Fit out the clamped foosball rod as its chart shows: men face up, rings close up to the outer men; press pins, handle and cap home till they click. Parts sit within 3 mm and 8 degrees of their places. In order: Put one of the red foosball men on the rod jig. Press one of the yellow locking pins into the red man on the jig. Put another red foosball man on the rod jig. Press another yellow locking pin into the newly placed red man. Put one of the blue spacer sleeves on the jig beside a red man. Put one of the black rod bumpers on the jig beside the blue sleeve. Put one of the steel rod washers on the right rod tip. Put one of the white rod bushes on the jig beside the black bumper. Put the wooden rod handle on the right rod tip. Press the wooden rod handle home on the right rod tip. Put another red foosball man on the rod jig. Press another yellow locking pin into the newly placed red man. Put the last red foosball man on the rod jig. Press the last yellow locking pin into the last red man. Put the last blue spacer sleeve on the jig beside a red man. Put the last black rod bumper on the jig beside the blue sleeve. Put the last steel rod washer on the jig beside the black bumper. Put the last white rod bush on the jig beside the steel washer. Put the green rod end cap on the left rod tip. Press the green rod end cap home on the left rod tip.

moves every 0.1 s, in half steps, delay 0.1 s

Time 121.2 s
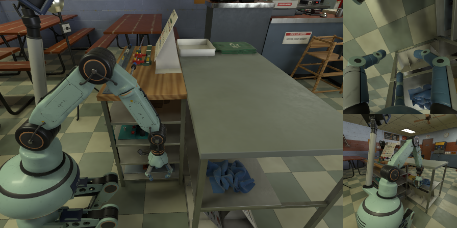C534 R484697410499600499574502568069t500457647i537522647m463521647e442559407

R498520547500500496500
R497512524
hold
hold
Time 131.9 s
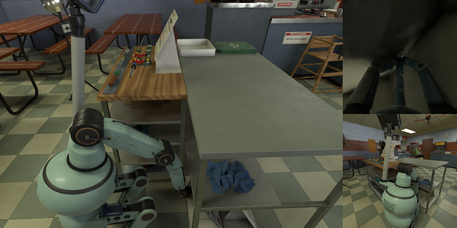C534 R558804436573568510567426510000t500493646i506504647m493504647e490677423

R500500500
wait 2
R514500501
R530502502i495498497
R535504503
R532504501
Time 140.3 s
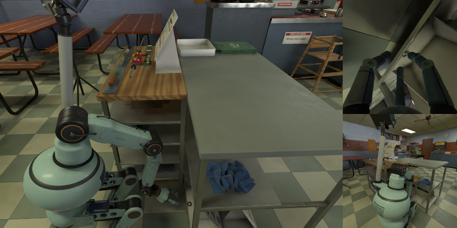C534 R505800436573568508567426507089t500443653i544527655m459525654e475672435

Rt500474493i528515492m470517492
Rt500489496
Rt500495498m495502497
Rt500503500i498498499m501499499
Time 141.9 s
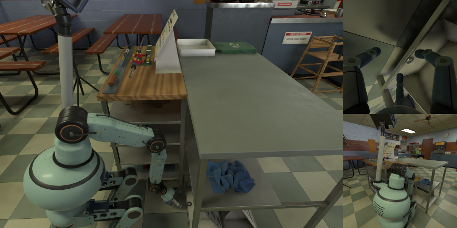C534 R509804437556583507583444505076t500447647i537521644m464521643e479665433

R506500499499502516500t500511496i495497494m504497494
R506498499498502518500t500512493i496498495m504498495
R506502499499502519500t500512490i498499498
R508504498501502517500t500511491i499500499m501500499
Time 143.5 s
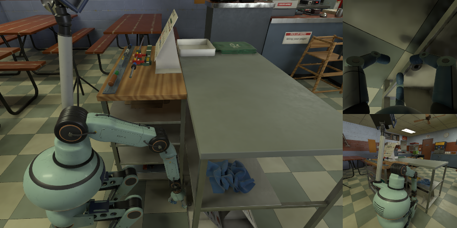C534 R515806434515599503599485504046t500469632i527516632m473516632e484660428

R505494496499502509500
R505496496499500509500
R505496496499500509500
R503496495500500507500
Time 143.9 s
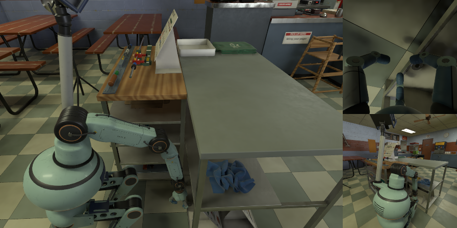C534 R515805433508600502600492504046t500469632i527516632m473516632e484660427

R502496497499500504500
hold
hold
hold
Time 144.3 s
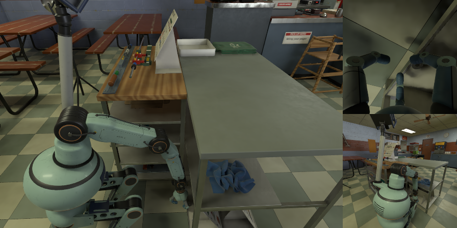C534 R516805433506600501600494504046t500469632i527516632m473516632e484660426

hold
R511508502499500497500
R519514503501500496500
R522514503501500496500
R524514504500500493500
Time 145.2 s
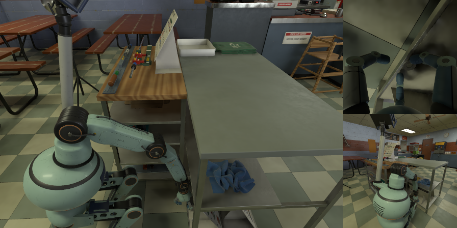C534 R524809434511599502599489504046t500469632i527516632m473516632e480668425

R516504501
R515502503
R516502501499500497500
R514502500
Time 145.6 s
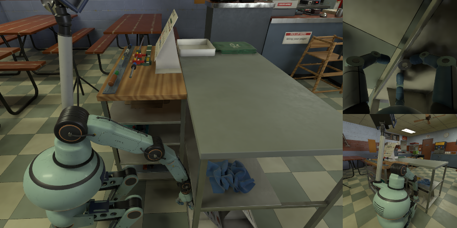C534 R527810434513599501599487504046t500469632i527516632m473516632e478672425

R509502501
hold
hold
hold
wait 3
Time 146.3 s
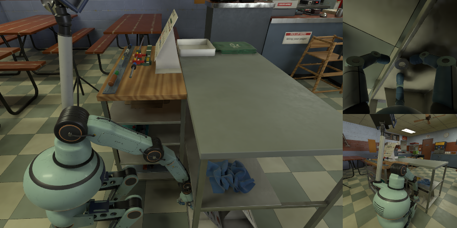C534 R528810434513599501599487504046t500469632i527516632m473516632e477673425

R500504500501500503500
R502506501499500504500
R503508499498500506500
R500508500501500506500
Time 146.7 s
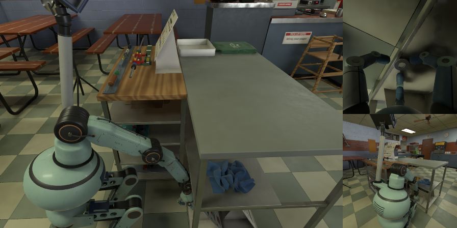C534 R528811434510600500599490504046t500469632i527516632m473516632e474677424

R500504500501500503500
Rm500500501
Ri500500501
hold
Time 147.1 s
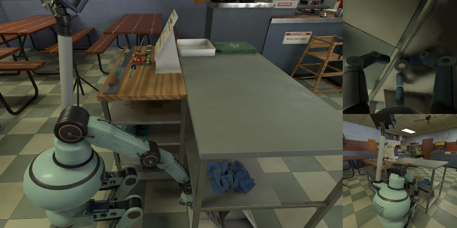C534 R529812434509600500600491504046t500469632i527515632m473516632e472679423

hold
Rt500504501i496498501m504498501
Rt500504500
Rt500503500i496498500
Rt500505500i496498500m504498500
Ri496497500m504497500
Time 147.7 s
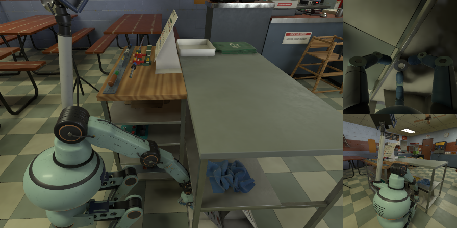C534 R529812434509600500600491504038t500473633i523513632m477514632e472679423

Rt500504500i496498500m504497500
Rt500503500i496498500m504498500
Rt500503500i501501500m499501500
Rt500503500i501501500
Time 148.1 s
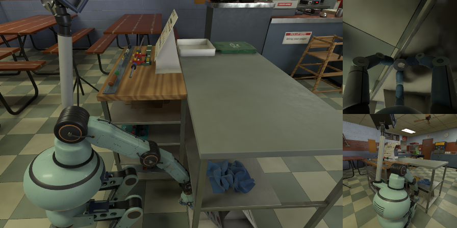C534 R529812434509600500600491504030t500478633i520511632m480511632e472679423

Rt500504500
Rt500504500
Rt500499499i499499500m501499500
Rt500500498i496497498m504497498
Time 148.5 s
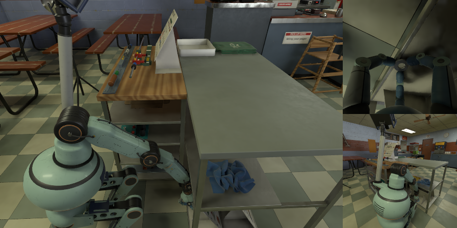C534 R529812434509600500600491504029t500481633i521513632m479513632e472679423

Rt500501498i495497498m505497498
hold
hold
Rm504499499
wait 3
R498498499i496499499
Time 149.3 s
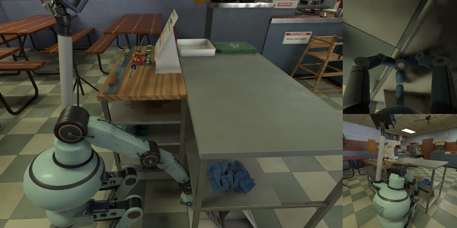C534 R529812434509600500600491504028t500480632i520511631m479511631e472679423

R498496499
R500494500
R500492500m504498498
R500490500501500498500
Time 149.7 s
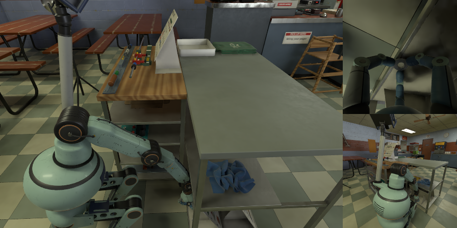C534 R528811434509600500600491504028t500480632i520511632m480512632e475676424

R500490500501500496500
R500494500
hold
Ri496498498
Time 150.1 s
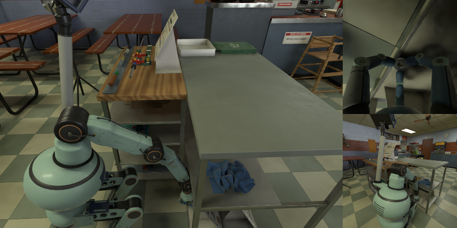C534 R528809434511599501599489504028t500480632i520511632m480511632e477672424

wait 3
Rt500501500
hold
hold
B497501499
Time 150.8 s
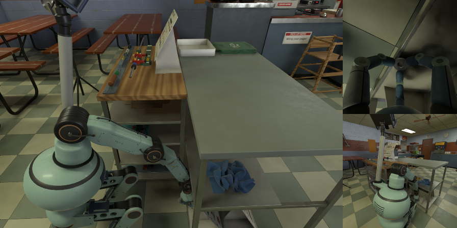C534 R528809434511599501599489504028t500480632i520511632m480511632e477673424

B489502497
B476505494
B463508492
B453511489
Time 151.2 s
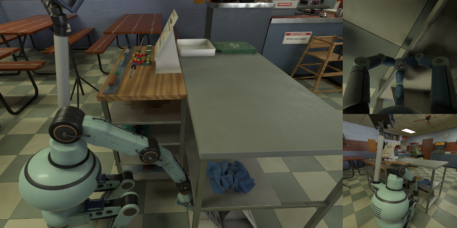C534 R521809432510599501599490503028t500480632i520511632m480511632e472673423

B447513487
B442514486
B440514486
B441514486
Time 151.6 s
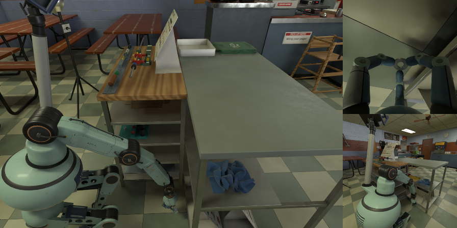C534 R494809426511599500599489498028t500480633i520511632m480511632e442673419

B445513486
B452511488
B461509491
B471507493
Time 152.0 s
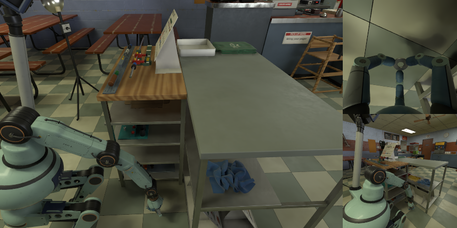C534 R472809422511599500599489494028t500480633i520511632m480511632e420673416

B483504496
hold
hold
R505488503499498502500 B500500500
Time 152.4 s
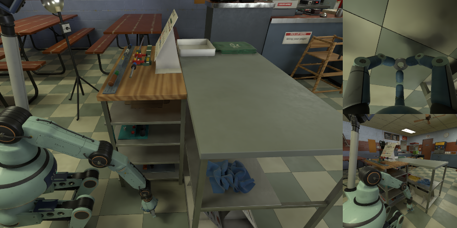C534 R468809421511599500599489494028t500480633i520511632m480511632e416673416

R511472506499496502500
R514464508501494503500
R514462508500494504500
R513458509500494504500
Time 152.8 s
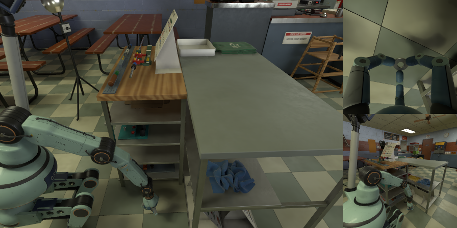C534 R471802422509600500600491498028t500480633i520511632m480511632e420665417

R513456509500494504500
R511452508498494504500
R510450510498492504500
R510446510499492506500
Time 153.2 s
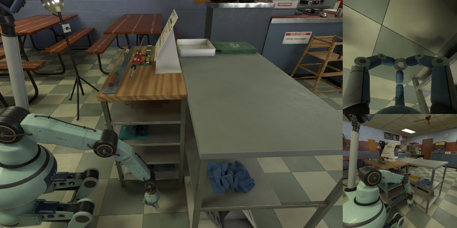C534 R473792424507600499600493503028t500480633i520511632m480511632e425654419

R509442509499492506500
R506440510500492504500
R503438511501490507500
R502434510501490507500
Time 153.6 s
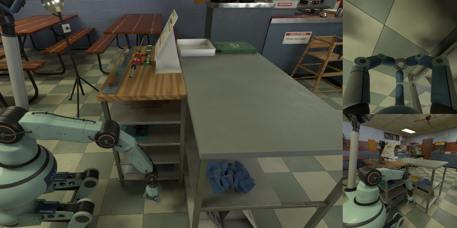C534 R474779426502600500599498510028t500480633i520511632m480511632e429641420

R497432510499492506500
R495428509499492506500
R491426509499490506500
R489424508501490507500
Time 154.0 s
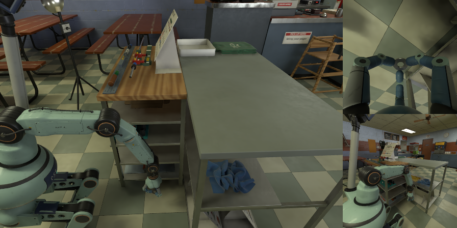C534 R473763428499600499599501517028t500480633i520511632m480511632e430625422

R486422509501490507500
R481424506499490506500
R480422503499490506500
R488418496500490504500
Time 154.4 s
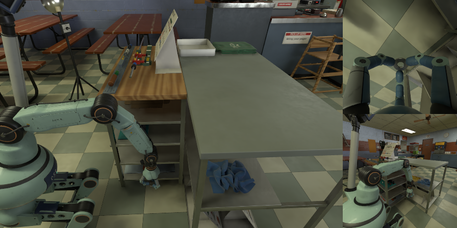C534 R469745430495600499597505524028t500480633i520511632m480511632e429607423

R499414488501490503500i497498498
R504412480501490503500
R505412478502490501500
R503410477500492500500
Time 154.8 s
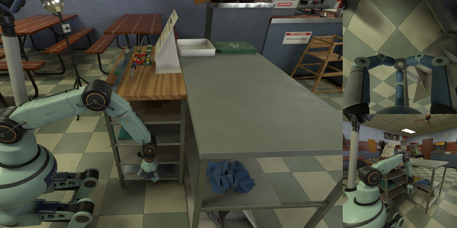C534 R470728427494600499595506531028t500480633i520511632m480511632e427594421

R499412477500492500500
R494416477501490498500
R490416476500490500500
R486418479500492500500
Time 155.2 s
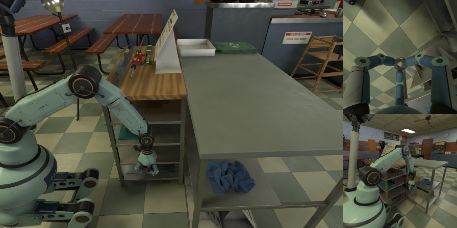C534 R469707421496600499592504538028t500480633i520511632m480511632e419574417

R485422481500492500500
R481426481500492500500
R479428480500492500500
R476432481500492500500
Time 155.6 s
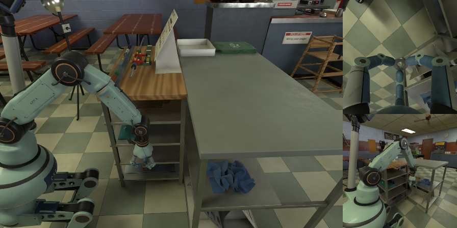C534 R465690416497600499590503544028t500480633i520511632m480511632e410561414

R475436482501492498500
R474440484501492498500
R474442486500492500500
R473448488500492500500
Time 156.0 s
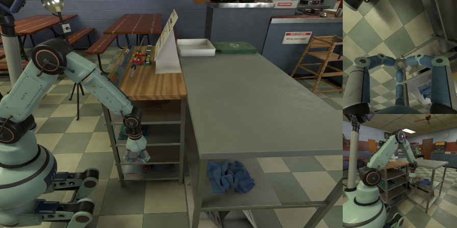C534 R460678413499600500587501549028t500480633i520511632m480511632e402552413

R473452488500492500500
R473454488500494500500
R472458489500494500500
R473464490500494500500
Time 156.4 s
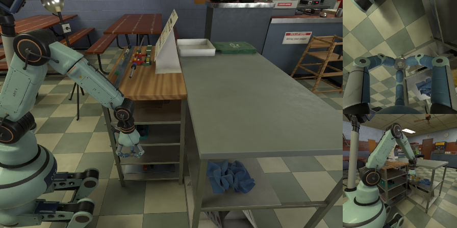C534 R454667410499600500585501553028t500480633i520511632m480511632e392544411

R473466490500494500500
R475468491500496500500
R479474493500496500500
R488484496
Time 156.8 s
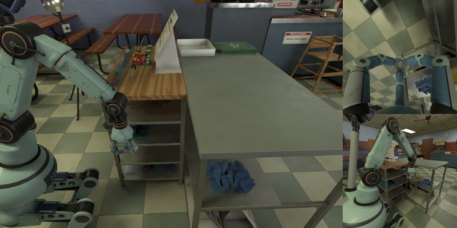C534 R447659408500600500582500557028t500480633i520511632m480511632e382538411

R496494500
hold
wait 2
R500496500
R498490499e498492499
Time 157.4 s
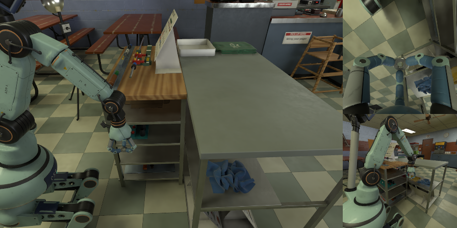C534 R447658408500600500582500557028t500480633i520511632m480511632e381538411

R498480499e498482499
R500470500e496474498
R500462500e495468497
R498454499e492462498
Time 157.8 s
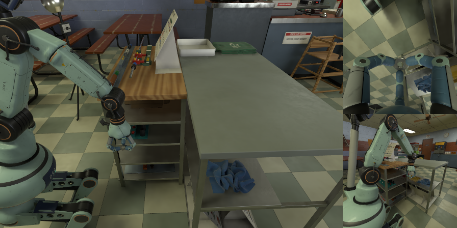C534 R447654408500600500582500557028t500480633i520511632m480511632e381534411

R500446500e490458497
R500446500e490458497
R500452500e495458497
R500460500e499460497
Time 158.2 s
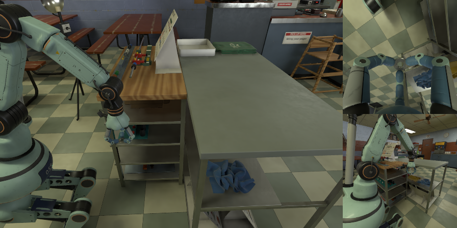C534 R446641408500600500582500557028t500480633i520511632m480511632e378523410

R502460501e499460497
R500462500e499462497
R500464500e501462498
R500462500e501460498
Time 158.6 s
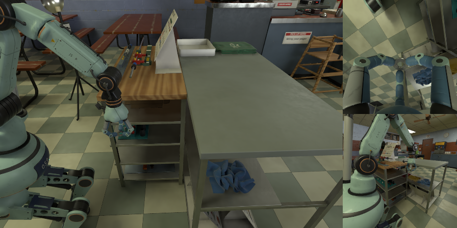C534 R446633408500600500582500557028t500480633i520511632m480511632e378514410

R502460501e501458498
R503460499e501460498
R503460499e501460498
R500460500e498460499
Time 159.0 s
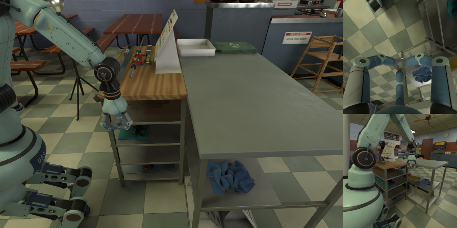C534 R447625408500600500582500557028t500480633i520511632m480511632e378508409

R500460500e498460499
R500460500i496499498e498460499
R502462501e501462498
R502460501e500462500
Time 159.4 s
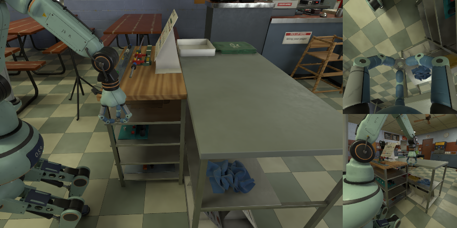C534 R447615408500600500582500557028t500480633i520511632m480511632e378497409

R500462500e500462500
R500462500e500462500
R500462500e500460500
R500458500e500458500
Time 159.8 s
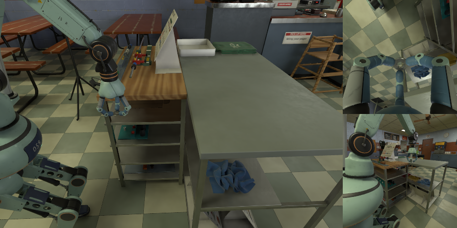C534 R447606408500600500582500557028t500480633i520511632m480511632e378488409

R502458501e500458500
R503460499m503498498e501458498
R501460498e503456499
R500458500e503454499
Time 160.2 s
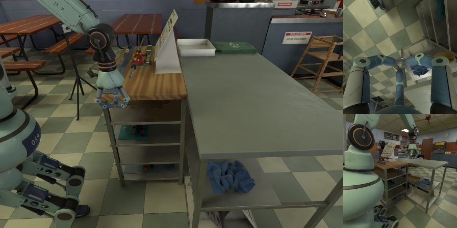C534 R447597408500600500582500557028t500480633i520511632m480511632e379479409

R500460500e504454500
R500470500i497498498e510456498
R500480500e512464499
R500488500e507478499
